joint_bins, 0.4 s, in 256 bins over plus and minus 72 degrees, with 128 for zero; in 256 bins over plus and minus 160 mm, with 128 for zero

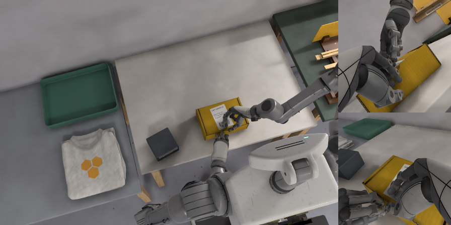R joints 66 52 -116 123 -17 -27 146, 403 -9 97, -35 55 -76, 91 39 -14, 14, tips 16 35 134, 26 66 135, 6 64 135, -11 43 71. L joints 1 36 -76 113 -75 -53 96, 363 23 48, 61 -25 -75, -69 30 -66, 13, tips 16 -35 134, 26 -65 135, 6 -65 135, -11 -44 71. Torso joints 823. Base. Camera -36 299 1561, 37 -4 -93, -26 -96 -6

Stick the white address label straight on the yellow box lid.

132 133 127 133 130 128 127 42 128 126 128 128 129 128 129 131 128 128 128 128 125 132 128 134 127 127 126 47 128 130 128 128 125 128 128 125 128 128 128 128 128 128 128 128
